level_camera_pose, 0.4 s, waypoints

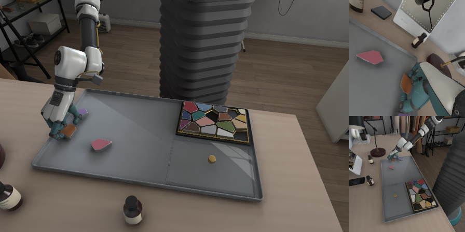R -311 531 457, 0 100 0, -34 0 -94, 31, tips 16 15 108, 16 79 108, 6 43 74, -10 40 66, -21 39 60. Base. Camera 544, 4 70 72, 100 -5 0
R422633364500600500466500406031t500500500i500500500m500500500r500500500l500500500 B500500500

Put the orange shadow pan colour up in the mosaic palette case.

R422633364500600500466500406020t501506499i501493500r500500499
